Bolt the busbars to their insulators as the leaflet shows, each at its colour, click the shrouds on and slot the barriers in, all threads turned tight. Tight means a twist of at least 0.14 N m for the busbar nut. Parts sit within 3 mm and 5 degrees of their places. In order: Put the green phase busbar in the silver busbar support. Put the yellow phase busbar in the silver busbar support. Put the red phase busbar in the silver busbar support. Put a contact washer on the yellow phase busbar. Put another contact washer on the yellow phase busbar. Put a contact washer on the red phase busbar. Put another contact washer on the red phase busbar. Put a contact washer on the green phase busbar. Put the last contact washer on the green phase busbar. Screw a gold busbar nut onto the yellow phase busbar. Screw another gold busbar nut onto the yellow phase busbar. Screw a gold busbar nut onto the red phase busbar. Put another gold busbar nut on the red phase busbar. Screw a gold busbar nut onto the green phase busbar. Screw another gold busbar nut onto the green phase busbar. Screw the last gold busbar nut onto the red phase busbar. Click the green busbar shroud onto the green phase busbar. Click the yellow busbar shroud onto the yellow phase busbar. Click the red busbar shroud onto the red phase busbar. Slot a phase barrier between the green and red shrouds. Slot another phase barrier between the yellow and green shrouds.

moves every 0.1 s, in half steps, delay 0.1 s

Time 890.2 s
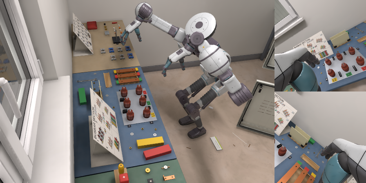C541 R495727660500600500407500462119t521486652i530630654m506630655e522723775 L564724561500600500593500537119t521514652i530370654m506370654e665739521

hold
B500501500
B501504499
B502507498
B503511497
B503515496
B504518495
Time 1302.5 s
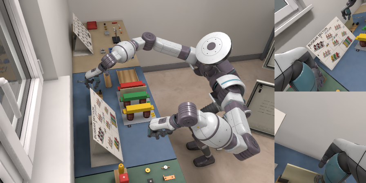C541 R425775575493600499400493500012t521535653i523581655m509554593e526732668 L531737435500600500598500478000t530445600i526441654m508445593e645750431

R500524500
R501510498e502496501
Re501494498
hold
hold
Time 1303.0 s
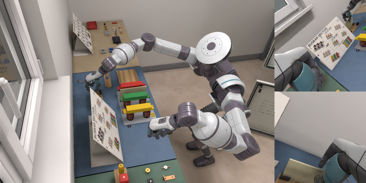C541 R425780575493600499400493500012t521535653i523581655m509554593e525734669 L531737435500600500598500478000t530445600i526441654m508445593e645750431

hold
Rt500503500i500498500
Rt500504500i500496500
Rt500504500
Rt500504500i501496500
Rt500504500i501496500
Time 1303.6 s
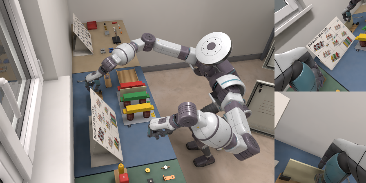C541 R425780575493600499400493500006t522539653i523577655m509554593e525734669 L531737435500600500598500478000t530445600i526441654m508445593e645750432

Ri501496500
Rt500504500i500496500
Ri500496500
Rt500504500i500496500
Rt500504500i501496500
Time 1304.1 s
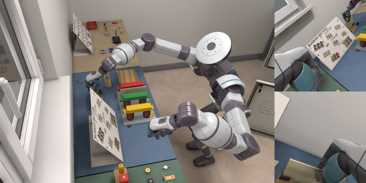C541 R425780575493600499400493500000t522545653i524571655m509554593e525734669 L531737435500600500598500478000t530445600i526441654m508445593e645750432

Rt500504500i501496500
Rt499499500i500497500
Rt500509497i501491497m500500498
Rt502520492i503481491m500500496
Rt504529488i505474487
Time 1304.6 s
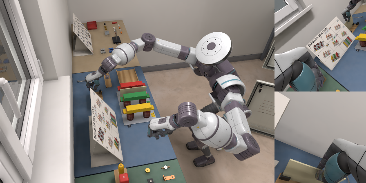C541 R425780575493600499400493500000t521547653i525567655m509554592e525734669 L531737435500600500598500478000t530445600i526441654m508445593e645750432

Rm500500496
Rt504526489m500500496
R502494501m500500496
R500482500m500500496
R500464500
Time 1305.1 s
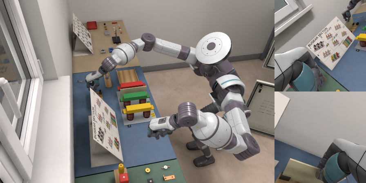C541 R425780575493600499400493500000t522549652i525566654m509554585e525734669 L531737435500600500598500478000t530445600i526441654m508445593e645750432

R500458500m500500496
R502466501
R505466498500496500500m500501497
R513454497500486500500e508478511
R521438495502476501500e512474520
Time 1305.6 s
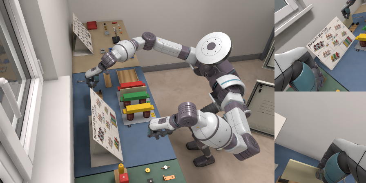C541 R426770574493600499400493498000t522549652i526566654m509555580e526731668 L531737435500600500598500478000t530445600i526441654m508445593e645750431

R528426494502468501500e512478524
R537422490500464500500e510478523
R545424487500462500500e511480526
R556438484500462500500e513484531
R566452482499462502500
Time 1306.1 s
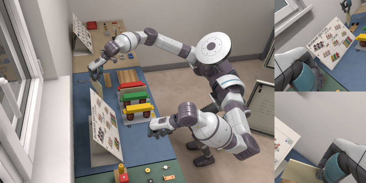C541 R435751572492600498406492466000t522549652i526566654m509555580e529724674 L531737435500600500598500478000t530445600i526441654m508445593e645750432

R575468478499462502500
R582486477500460500500
R584496476501460498500e504512531
R584500476501462498500e504508527
R584500476501462498500e503512524
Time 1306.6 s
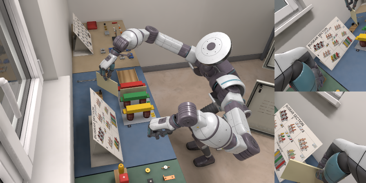C541 R456745566491600496425490435000t522549652i526566654m509555579e531725683 L531737435500600500598500478000t530445600i526441654m508445593e645750431

R584500476500462500500e501516521
R583502475500462500500e498516512
R584500473501462498500e498514508
R585502474501460498500t505526489m500501499e497514505
R584502476501460498500
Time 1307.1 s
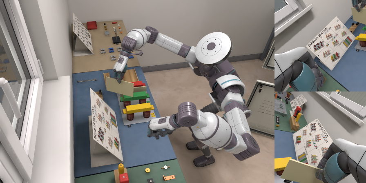C541 R479745559492599493452490413000t522549652i526566654m509555579e532728688 L531737435500600500598500478000t530445600i526441654m508445593e645750432

R584508476501462498500
R583516475501462498500
R575532478501462498500e491526495
R562552480503462499500
R545574487503468499500
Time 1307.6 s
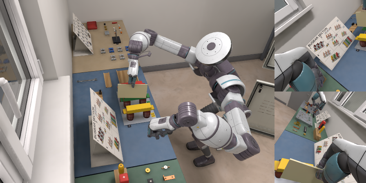C541 R501750553493599492487491401000t522549652i526566654m509556579e530733688 L531737435500600500598500478000t530445600i526441654m508445593e645750432

R526592493501480498500
R511586497499490497500e494550512
R504560500e498526508
R502530501
R503512499
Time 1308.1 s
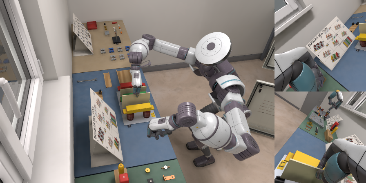C541 R506769551495599491500491400000t522549652i526566654m509556579e528745689 L530737436500600500598500478000t530445600i526441654m508445593e644750432

hold
hold
hold
hold
R502498501
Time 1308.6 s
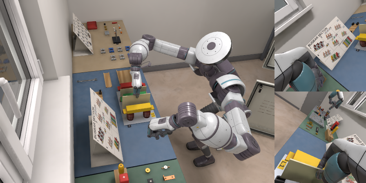C541 R506770551495600491500491400000t522549652i526566654m509556579e528746690 L531737435500600500598500478000t530445600i526441654m508445593e645750431

hold
hold
R501502503499502502500
R504506506496504503500t506526489
R504508506496502503500
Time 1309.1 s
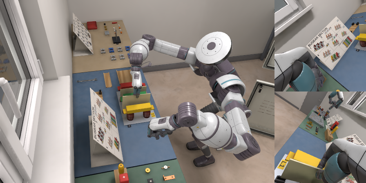C541 R506771551494599491499491400000t522549652i526566654m509556579e528746690 L531737435500600500598500478000t530445600i526441654m508445593e645750431

R500510504
R499510502
R500510500
R501508498
R502506501
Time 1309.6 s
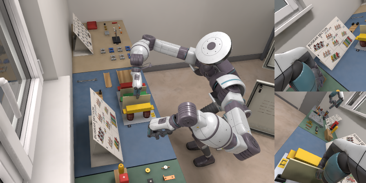C541 R506774552493599490499490401000t522549652i526566654m509556579e528748692 L531737435500600500598500478000t530445600i526441654m508445593e645750431

R504504502
R508504502
R511502501
R510500503
R508500502
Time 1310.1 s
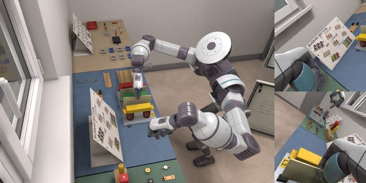C541 R508775552493599490499490401000t522549652i526566654m509556579e528749693 L531737435500600500598500478000t530445600i526441654m508445593e645750431

R508500502
R506504501
R502506501
R500508500
R498506499
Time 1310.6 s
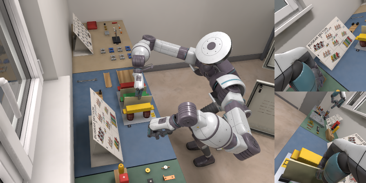C541 R509776553493599490499490401000t522549652i526566654m509556579e529749694 L531737435500600500598500478000t530445600i526441654m508445593e645750431

R496506498500500496500
R492506498
R489506499501500494500
R490506497501500494500
R490506497501500494500e497496492
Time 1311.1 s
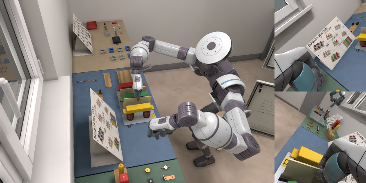C541 R507778552497599490498490401000t522549652i526566654m509556579e528751693 L531737435500600500598500478000t530445600i526441654m508445593e645750431

R494506499e499496497
R497506501
R500506500
R500508500
R500506500t507526489i504476489
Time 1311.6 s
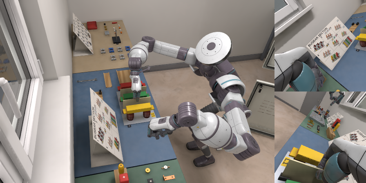C541 R506780552499600490498490400000t522549652i526566654m509556579e528752692 L531737435500600500598500478000t530445600i526441654m508445593e645750431

hold
hold
R500500500
hold
hold
hold
R500498500
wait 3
R500500500t506524490i504478490
Rt503511496i502490496
Rt500499500i499500500
Ri498500500
Rt500499500i499500500
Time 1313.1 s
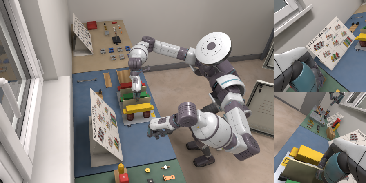C541 R506780552499600490498490400000t522548652i525568655m509556579e528752692 L531737435500600500598500478000t530445600i526441654m508445593e645750431

Ri500500499
Rt501499500i500502500
Rt500495500i499506500m500499502
Rt500489500i498512500m500501505
Rt499487500i498513500m500500506
Rt500488500i499512500m500496507
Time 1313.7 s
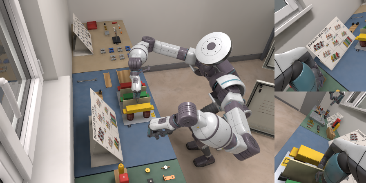C541 R506780552499600490498490400003t522541653i524575654m509556581e528752692 L531737435500600500598500478000t530445600i526441654m508445593e645750431

Rt500489500i499510500m500498507
Rt500489500i498510500m500500506
Rt500489500i499511500m500502504
Rt500484501i499511500m500500503
Rt500479501i499514500
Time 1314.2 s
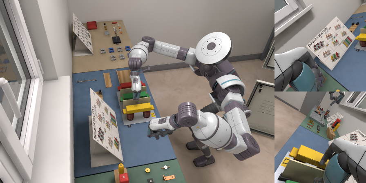C541 R506780552499600490498490400024t521528652i522591654m509554591e528752692 L531737435500600500598500478000t530445600i526441654m508445593e645750431

Rt500477500i499516500
Rt500474500i500518500
Rt499472500i499520500
Rt500472500i500503500
Rt500472499i500495500
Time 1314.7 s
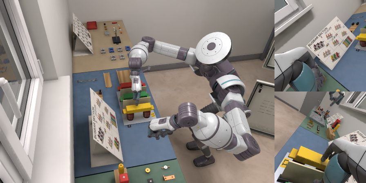C541 R507779551499600490498490401039t521522652i521609654m509554593e527752691 L531737435500600500598500478000t530445600i526441654m508445593e645750431

R498502512t500472498
R498498512t501471498i500496500
R498484512t503470498
R496472512t501471497
R493466528500506500500t500488499
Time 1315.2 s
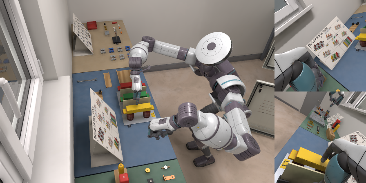C541 R507777551499600491499490400051t523507653i521604654m509554593e527751691 L531737435500600500598500478000t530445600i526441654m508445593e645750431

R490468546503510499500t499514501e517478538
R486472571503516499500t499520502e527478561
R482476592501520498500t499515501e535488576
R477482605501524498500e542492585
R475490611504524497500e545498584
